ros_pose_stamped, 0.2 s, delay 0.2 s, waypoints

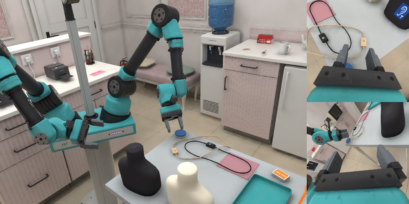R 468 27 133, 32 93 -19, 80 -37 -47, 94. L 471 366 84, 81 -6 -58, -15 -98 -10, 48. Camera 1378 42 688, -87 22 -44, 28 96 -8
right_pose: {position: {x: 0.4681, y: 0.0271, z: 0.1335}, orientation: {x: -0.719, y: -0.279, z: -0.413, w: 0.485}}
right_gripper: {position: 0.0940}
left_pose: {position: {x: 0.4714, y: 0.3659, z: 0.0839}, orientation: {x: -0.886, y: 0.090, z: -0.456, w: 0.010}}
left_gripper: {position: 0.0483}

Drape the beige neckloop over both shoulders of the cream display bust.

right_pose: {position: {x: 0.4681, y: 0.0270, z: 0.1334}, orientation: {x: -0.718, y: -0.279, z: -0.413, w: 0.485}}
left_pose: {position: {x: 0.5045, y: 0.3393, z: 0.0744}, orientation: {x: -0.904, y: 0.036, z: -0.426, w: -0.016}}
